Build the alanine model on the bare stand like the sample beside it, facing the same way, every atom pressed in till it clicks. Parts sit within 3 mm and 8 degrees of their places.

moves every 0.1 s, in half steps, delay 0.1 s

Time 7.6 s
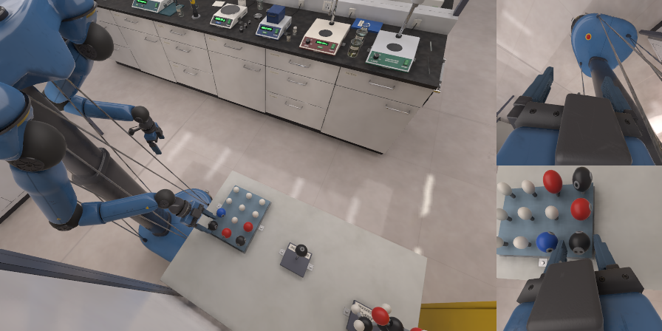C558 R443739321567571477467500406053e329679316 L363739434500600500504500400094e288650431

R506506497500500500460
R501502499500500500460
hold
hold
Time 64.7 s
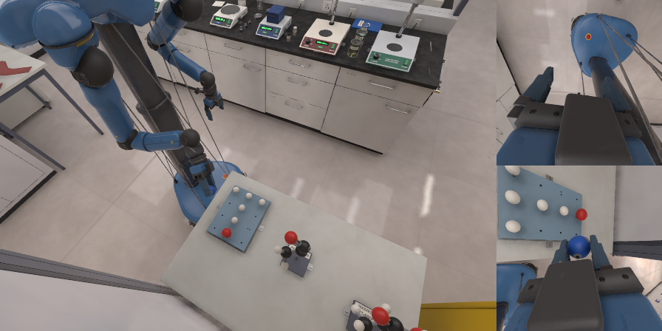C558 R444708348521570431472437428041e357686410 L446738491500600500437500422094e384650536

B522566427
B521566427
B521566427
B521566427
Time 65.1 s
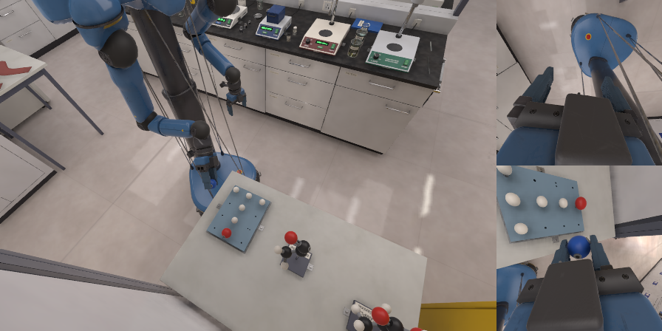C558 R445709355507570429459437434041e373686436 L474739494500600500423500436094e427650552

B521566428
B521565429
B520563431
B519561432
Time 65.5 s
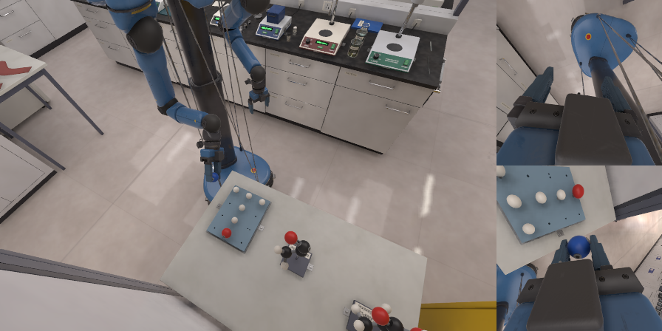C558 R446708362491570429446437445041e394686457 L505739492500600500411500454094e472650558

B519560435
B518558437
B517555440
B516552443
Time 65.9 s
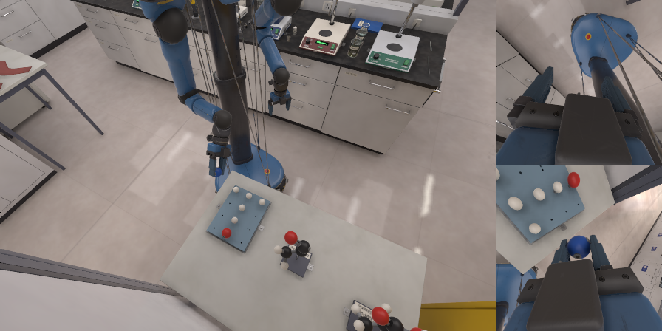C558 R449708368477570432436437456041e416686471 L532739484500600500404500473094e513650556

B515549446
B513546449
B512543453
B511539457
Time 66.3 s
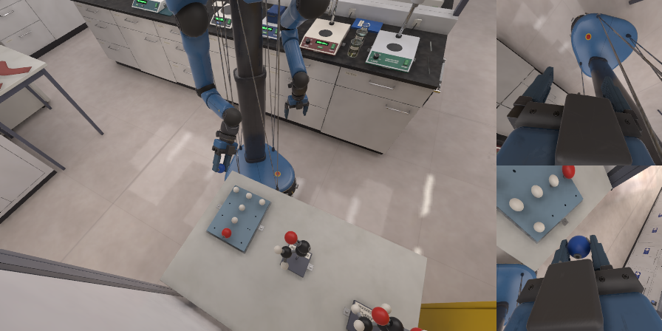C558 R452709373467570436430437467041e436686479 L552739474500600500401500488094e544650548

B511535461
B509531466
B508528470
B506524475
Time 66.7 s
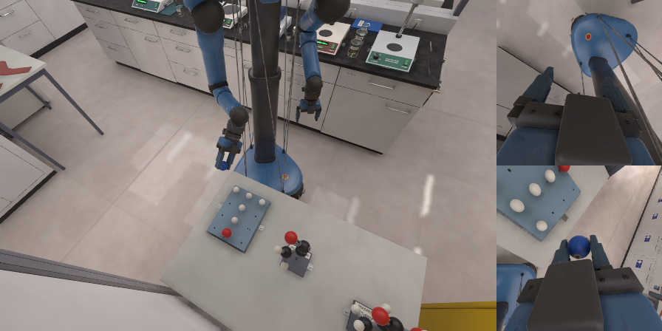C558 R454709375460570440427437475041e450686483 L565739465500600500400500499094e565650539

B505519480
B503514484
B502510489
B501506494
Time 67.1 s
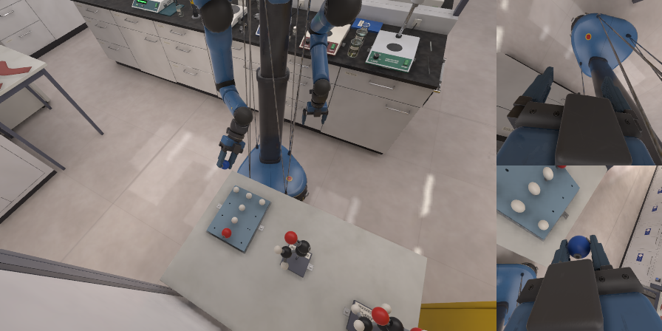C558 R456709377457570443426437478041e456686485 L571739461500600500400500504094e574650535

B502503498
B504505499
B507511499
B511519498
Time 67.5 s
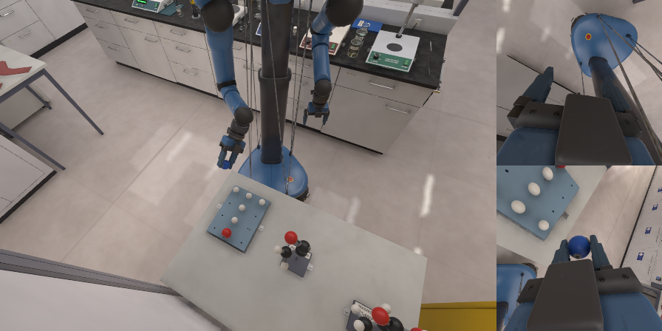C558 R456709376457570443425437479041e459686483 L572738459500600500400500504094e577650533

B516526498
B520532497
B523537496
B526541496
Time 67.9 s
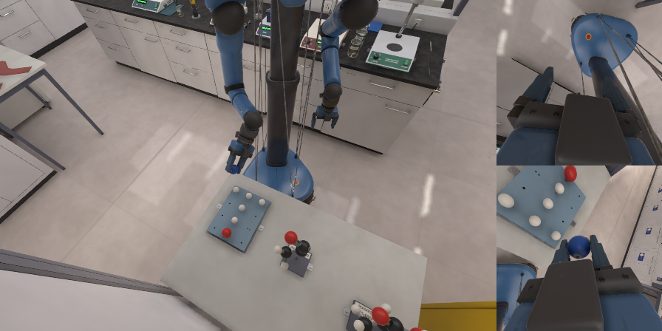C558 R469708367457570443425437480041e472686475 L585739449500600500400500505094e591650524

B529546496
B532549495
B534553494
B535556494
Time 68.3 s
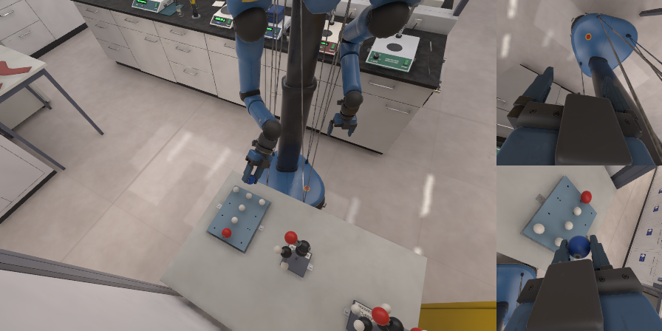C558 R488709353456570444425437481041e493686461 L605738434500600500400500507094e612650508

B536558494
B537559494
B538559494
B538559494
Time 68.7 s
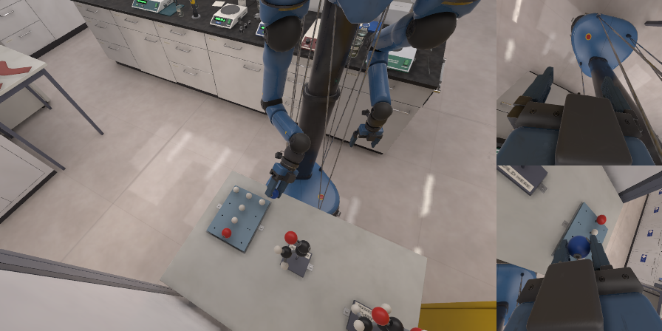C558 R514708334454570445425437482041e517686444 L633739412500600500400500509094e638650488

B537558494
B536557494
B534554494
B533551495
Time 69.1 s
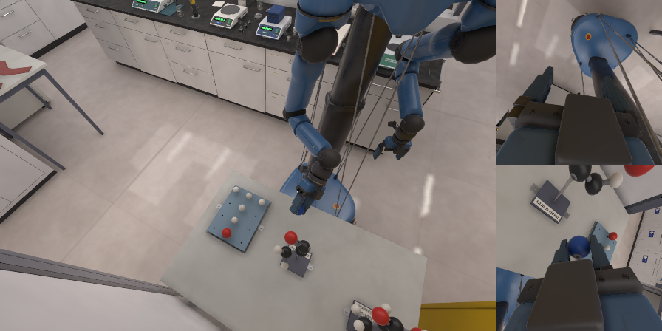C558 R533709319454570446424437483041e541686426 L653739395500600500401500511094e662650469

B530547495
B527544495
B524539496
B521533497
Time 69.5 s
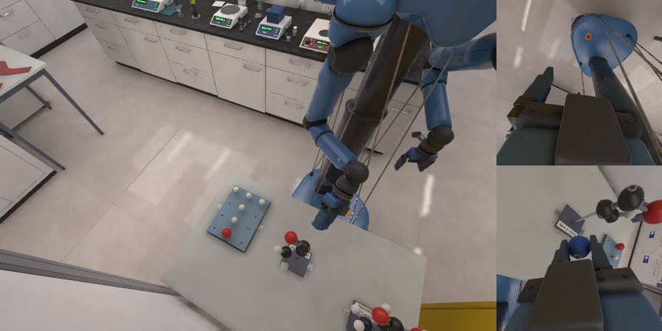C558 R549709305453570446424437485041e559686413 L671739380500600500401500512094e681650454

B517527497
B513521498
B510515499
B506508499
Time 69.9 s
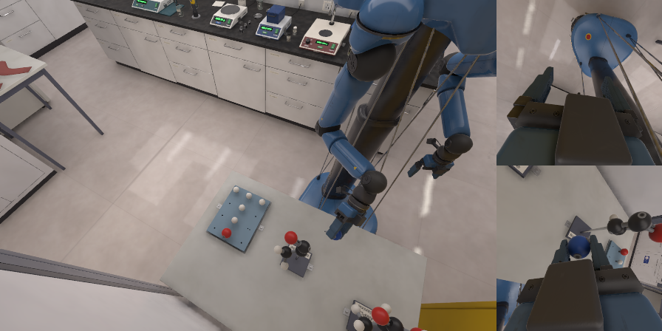C558 R558709298452570447424437485041e568686406 L680739372500600500401500513094e690650446

hold
hold
hold
hold
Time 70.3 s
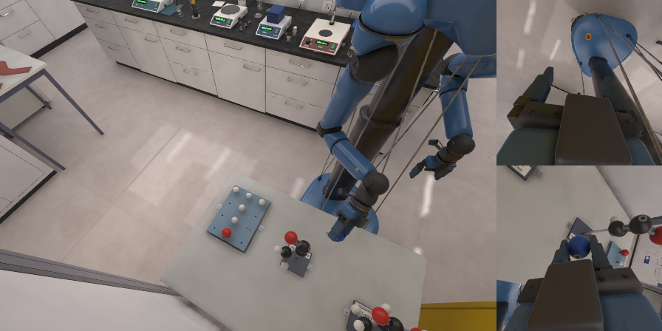C558 R558709298453570446424437485041e569686406 L680738372500600500401500513094e690650445

hold
hold
hold
hold
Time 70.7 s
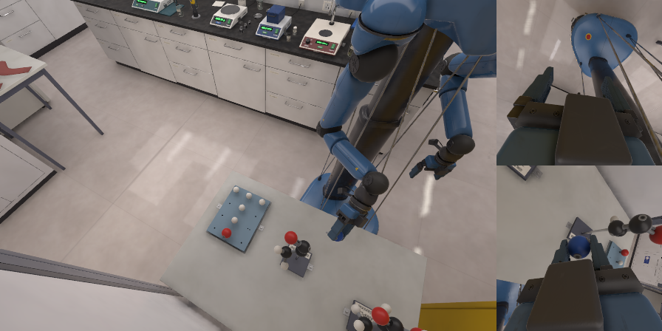C558 R558709298452570446424437485041e569686406 L680739372500600500401500513094e690650445

hold
R498506490504504504500
R498514476510508510500
R496524461519512518500
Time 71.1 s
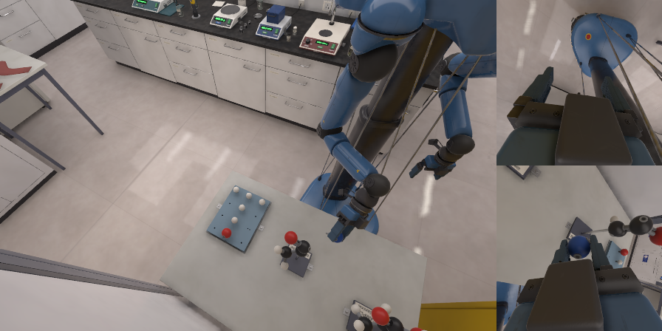C558 R557710296449570450426435485041e570687400 L680738372500600500401500513094e690650445

R494532451528516523500
R489536444536518525500
R482534443542520528500
R472526447545520531500
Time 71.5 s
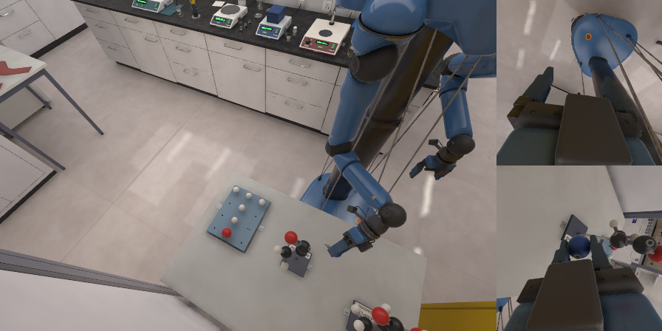C558 R555718284430567477437426476041e576687375 L680739372500600500401500513094e691650445

R464518453546520529500
R455508461546518529500
R446500467545516528500
R441492473541512527500
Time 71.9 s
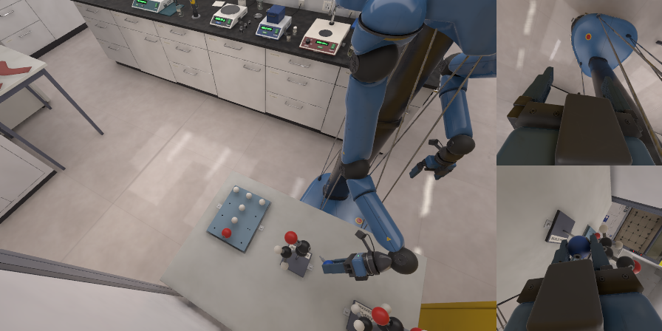C558 R545720275415552509449425458041e580679347 L680739372500600500401500513094e690650445

R440484480536510525500
R453482492526506519500
R470486505513502509500
R485492513
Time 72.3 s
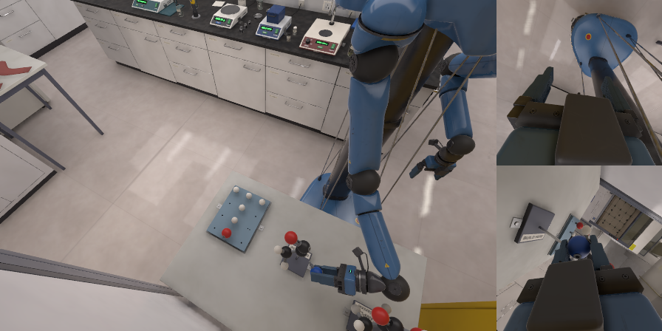C558 R535716272410537523457428445041e579672335 L680739371500600500401500513094e690650445

R493496513
hold
R499500501
R500500500
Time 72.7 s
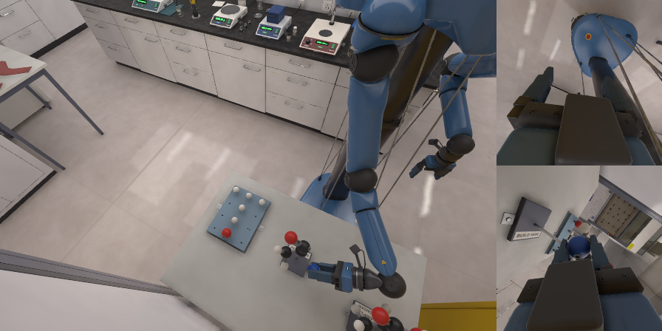C558 R534716274410536523457428445041e578674337 L680739372500600500401500513094e690650445

hold
hold
hold
hold
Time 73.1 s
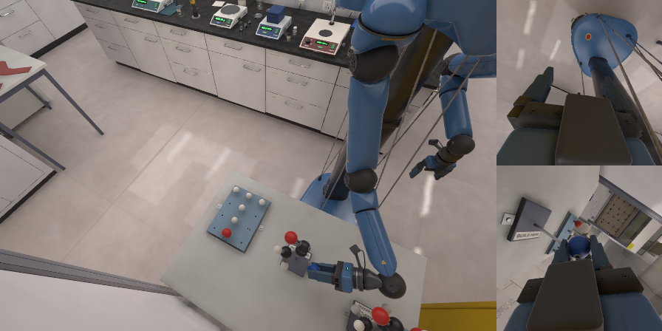C558 R534716274410536523457428445041e578674337 L680739372500600500401500513094e690650445

hold
hold
R496498504500500503500
R493494510
R492494512
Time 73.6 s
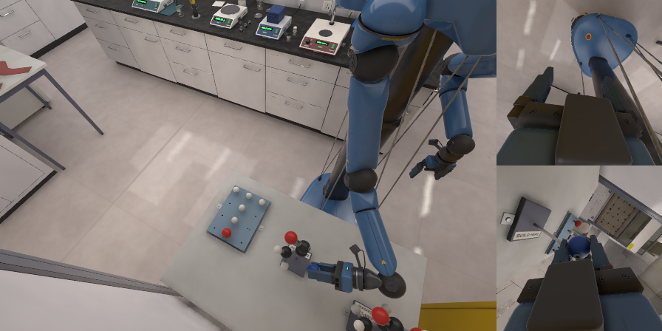C558 R533715275409535523458428445041e578675339 L680739372500600500401500513094e691650445

R492494512
R492494514
R489492517
R489492517
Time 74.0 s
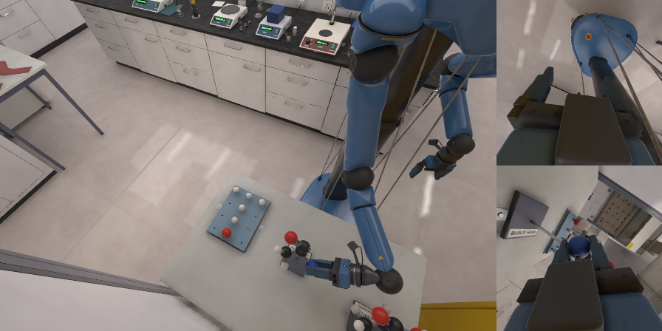C558 R532714277409535523458427445041e577677343 L680739372500600500401500513094e690650445

R489490520
R487490523
R485488525
R485488525
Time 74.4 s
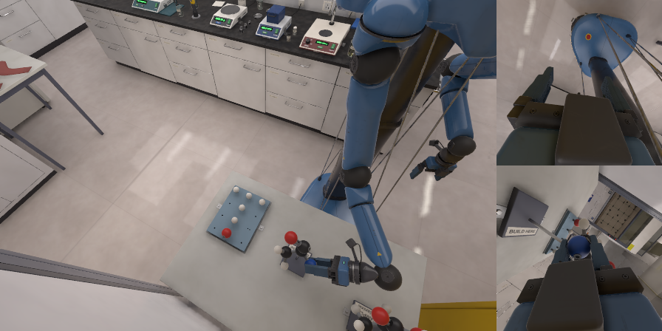C558 R532714278409537521458428445041e577679346 L680739370500600500401500513094e690650445

hold
hold
R491492516
R496494507
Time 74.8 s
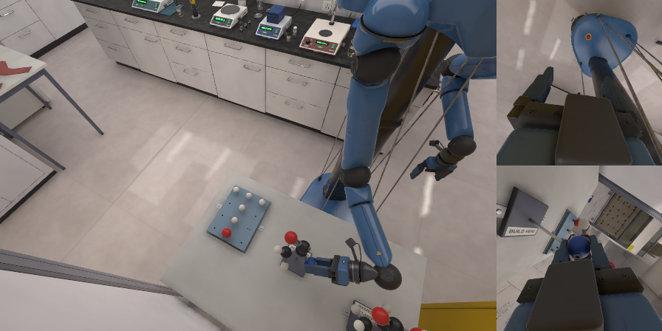C558 R531714278409537521458428445041e577678345 L680739371500600500401500513094e691650445

R499496504
R499498501501504501512
hold
hold
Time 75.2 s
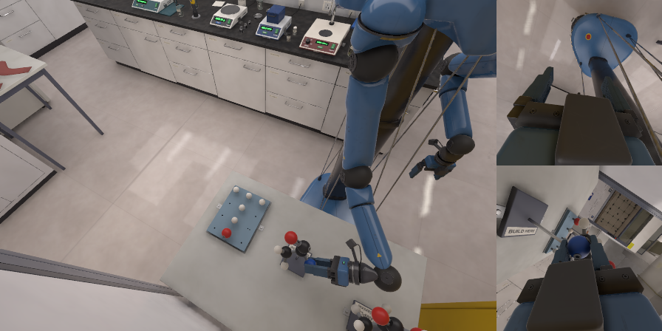C558 R531714278409536523458428445041e577677342 L680739372500600500401500513094e690650445

hold
hold
R499500501500500500500
R501500499
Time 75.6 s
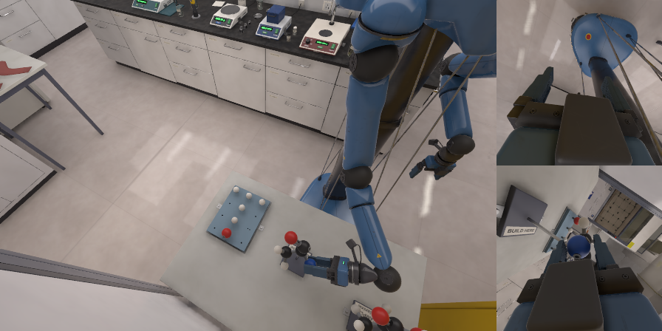C558 R531714278409535523458428445053e577677342 L680739372500600500401500513094e690650445

R507498498
R514494497
R522490493
R528484490
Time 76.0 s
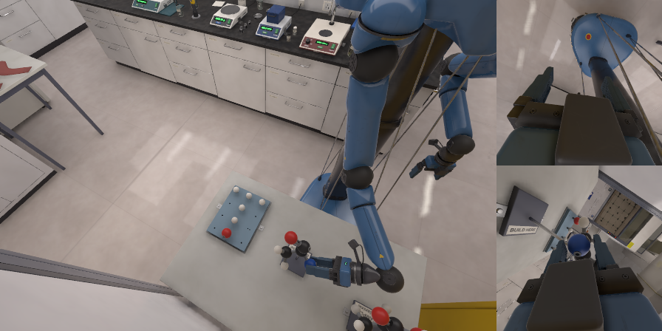C558 R534713277409535523458428445053e578676341 L680739372500600500401500513094e690650445

R533470482494498500500
R530452471489498500500
R501436463487500496500
R467428462490502488500
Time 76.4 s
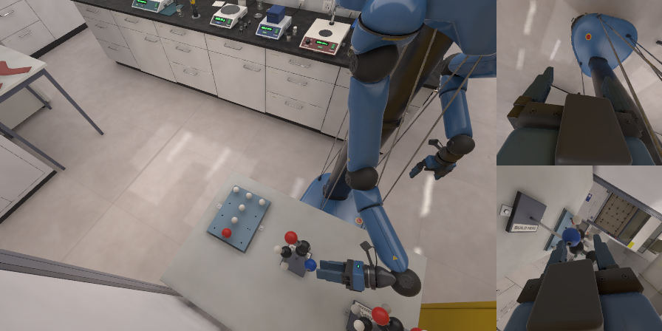C558 R539703271410538520458425450053e580674338 L680739372500600500401500513094e690650445

R427440473496504475500
R395462490502504466500
R380484509506502462500
R378498520508498459500
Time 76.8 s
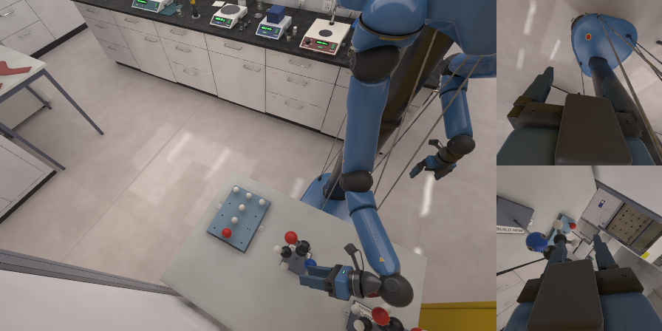C558 R518694269422558522439437451053e570672334 L680739372500600500401500513094e691650445

R382510530507496457500
R387516537503494459500
R393522545498492458500
R396528551496492458500
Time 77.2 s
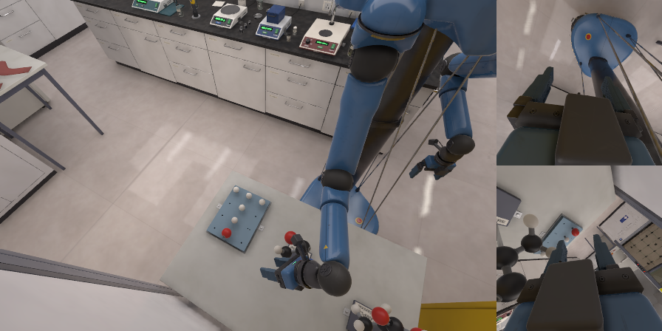C558 R493698277444580521425461447053e554671337 L680739372500600500401500513094e690650445

R400532558491490456500
R406536563486490457500
R414540570480492457500
R421544577476492458500
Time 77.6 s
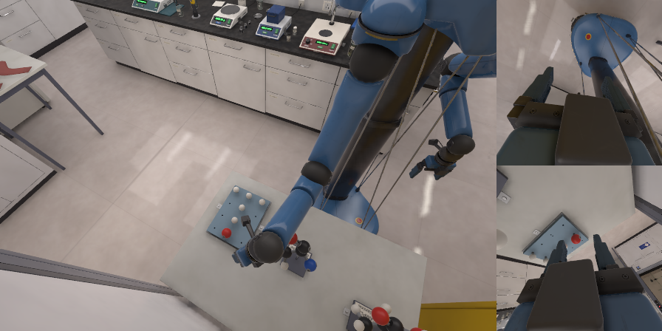C558 R472706291472596509419482444053e538670344 L680739372500600500401500513094e690650445

R431546581467496459500
R440548583462502459500
R449552584453508459500
R461554578449516461500
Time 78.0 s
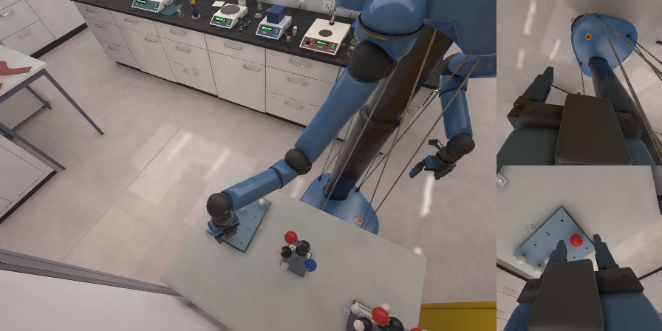C558 R458717309503598480415492448053e526670359 L680739372500600500401500513094e690650445

R477556560456522465500
R492552539466524472500
R502544513481518482500
R507536495493508493500
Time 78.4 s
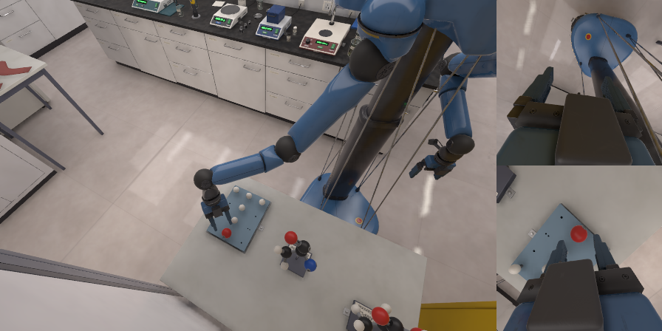C558 R455729318517587454407499464053e521670369 L680738372500600500401500513094e690650445

R505522491499502499500
R503510494
R500502497500500500500
hold
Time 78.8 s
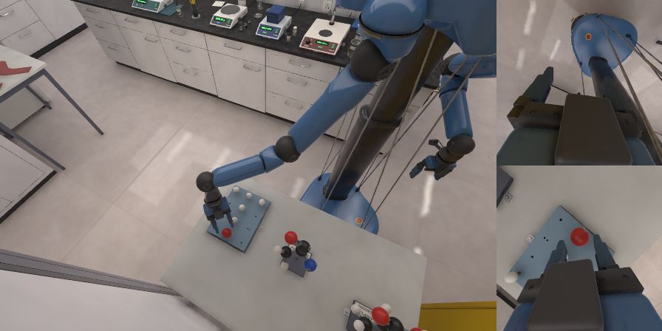C558 R456732317518587453406500465053e521670369 L680739372500600500401500513094e691650445

hold
R500500500
hold
hold
hold
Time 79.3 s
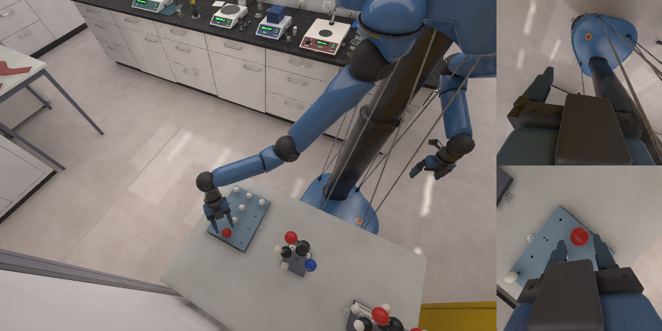C558 R456732317518587453406500465053e521670369 L680739372500600500401500513094e691650445

hold
hold
R499498501
hold
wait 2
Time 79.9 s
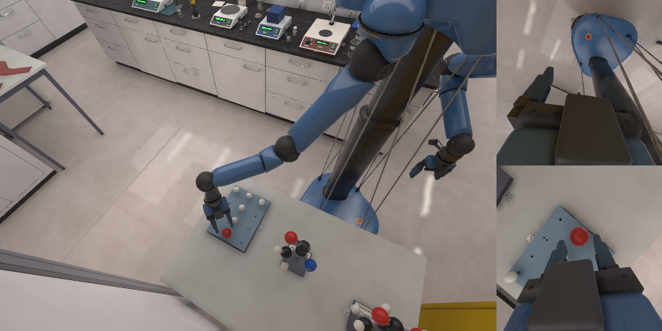C558 R456732317518587453406500465053e521669369 L680739372500600500401500513094e690650445

R503514494
R504528487
R505532483
R505530483
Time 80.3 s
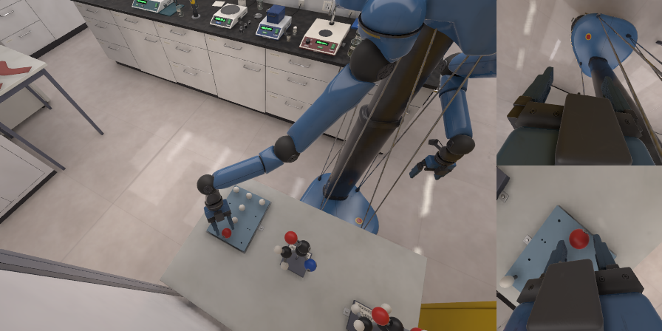C558 R457737315518587453406500465053e520668367 L680739372500600500401500513094e691650445

R507524487
R505514491500500500460
R501506496500500500460
R500502500500500500460
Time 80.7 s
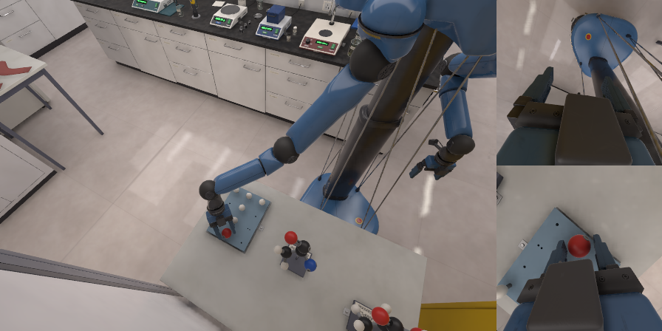C558 R457740312518587453406500465053e519667366 L680739372500600500401500513094e690650445

hold
hold
R500498500500500500460
R500498500500500500490
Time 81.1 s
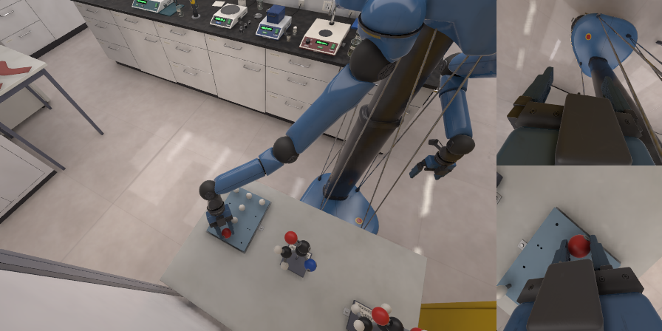C558 R457740312518587453406500465040e519668366 L680739372500600500401500513094e691650445

R500490500500500500490
R500480500500500500490
R500470500
R504464496501502499500
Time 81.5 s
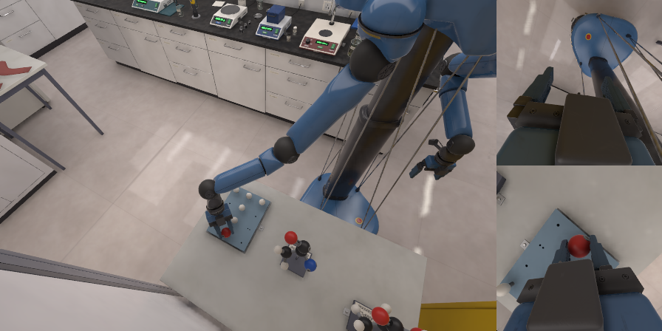C558 R457737312518587453406500465040e520668367 L680739372500600500401500513094e690650445

R522464482511508494500
R541466467524514489500
R552462450535520492500
R557456441540526498500
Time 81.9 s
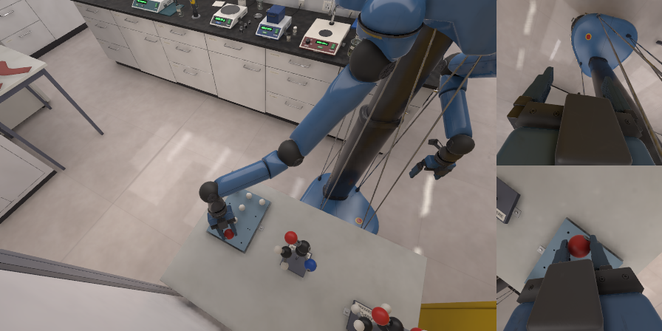C558 R465729306519592466404510475040e525670362 L680738372500600500401500513094e690650445

R558446434541534511500
R558438431542540522500
R557430430534542534500
R558428431524542542500
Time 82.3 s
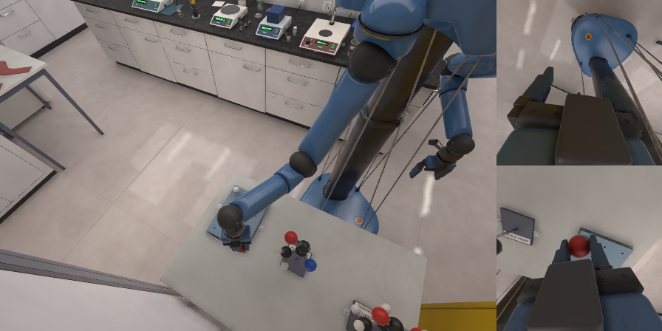C558 R477715291497600492400497505040e536672350 L680739372500600500401500513094e690650445

R561428437515542546500
R564426442506540552500
R570426448498540555500
R577426455491538557500
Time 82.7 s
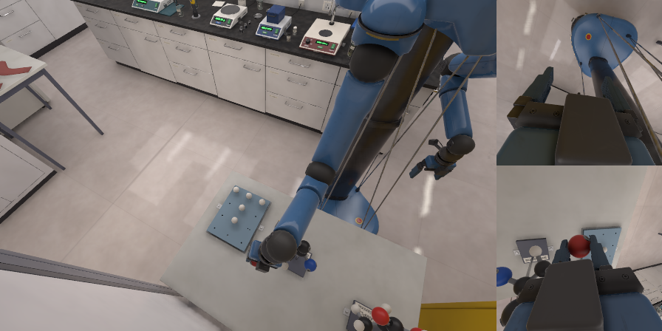C558 R494697276454589505419456538040e550673342 L680739372500600500401500513094e690650445

R586430466487534559500
R594438475483532560500
R600448486480528560500
R605458499478524562500
